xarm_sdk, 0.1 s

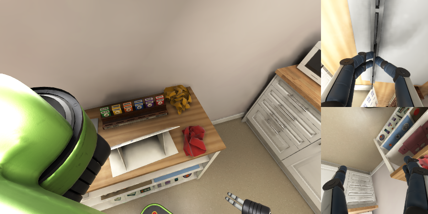R 367 -239 123, 32 17 -93, -1 98 17, 126, tips 0 -75 146, 12 74 147, -12 74 147. L 73 751 64, 12 -20 -97, 75 66 -5, 0, tips 0 8 144, 12 -8 146, -12 -8 146. Base. Head 32 52. Camera 94 43 976, 52 32 -79, 53 -85 0
right.set_servo_cartesian([367.4, -239.2, 122.8, 169.4, 18.3, 177.1])
right.set_gripper_position(850)
right.move_thumb(0.0, -74.9, 145.6)
right.move_index(11.5, 73.6, 146.7)
right.move_middle(-11.5, 73.6, 146.7)
left.set_servo_cartesian([72.8, 750.9, 64.1, -177.3, 13.3, 132.0])
left.set_gripper_position(0)
left.move_thumb(0.0, 8.1, 144.3)
left.move_index(11.5, -8.1, 145.9)
left.move_middle(-11.5, -7.8, 146.1)
base.move(0.0, 0.0, 0.0)
head.move(32.0, 52.0)

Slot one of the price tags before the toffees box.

right.set_servo_cartesian([367.6, -239.4, 122.6, 169.4, 18.2, 177.1])
left.set_servo_cartesian([95.0, 744.3, 84.8, -178.1, 9.1, 120.2])
left.move_thumb(0.0, -2.2, 139.5)
left.move_index(11.5, 0.7, 142.1)
left.move_middle(-11.5, 0.7, 142.6)
base.move(-0.2, 0.1, 0.0)
head.move(31.9, 52.0)
